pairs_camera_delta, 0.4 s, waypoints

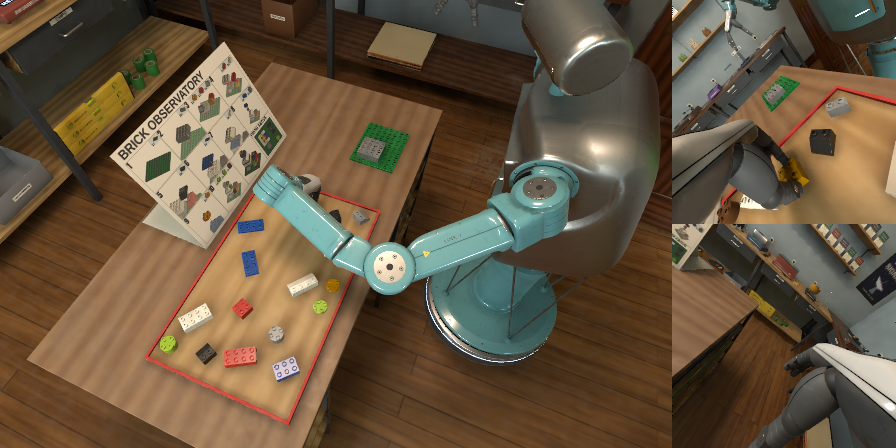R 352 -606 1224, -1 55 83, -83 -46 30, 96, tips 15 -12 123, 21 106 124, 4 106 125. L -66 -40 1052, -1 56 83, -43 75 -50, 14, tips 15 -26 124, 15 -67 125, 6 -44 70. Base. Camera 888, 1 -55 -83

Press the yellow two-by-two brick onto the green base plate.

R: rotation rx=+0.0 ry=+0.2 rz=-0.3 | L: position x=+0 y=-3 z=-5 rotation rx=+0.5 ry=-0.4 rz=+0.3 grip=-14 thumb thumb_x=+2 thumb_y=-19 thumb_z=-5 index index_x=+2 index_y=+17 index_z=-5 middle middle_x=+0 middle_y=+0 middle_z=-5
